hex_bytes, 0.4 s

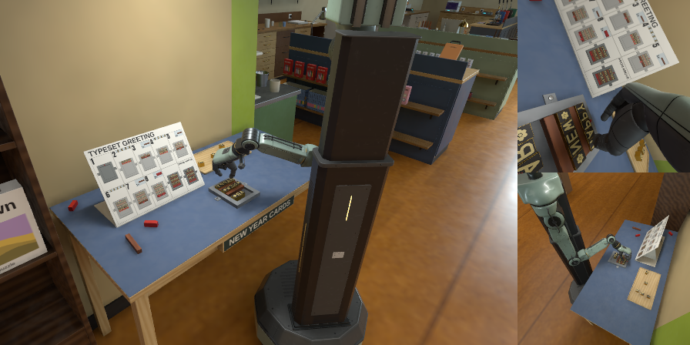R -117 773 1260, 7 94 33, -97 -2 26, 17, tips 19 30 148, 20 82 150, 8 51 88, -13 48 79. Base. Camera 835, 2 51 86, 100 -4 0

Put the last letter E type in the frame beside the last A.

5E8B178DE6D68B3432D878008008008008008007F480C8068017FD811800800800
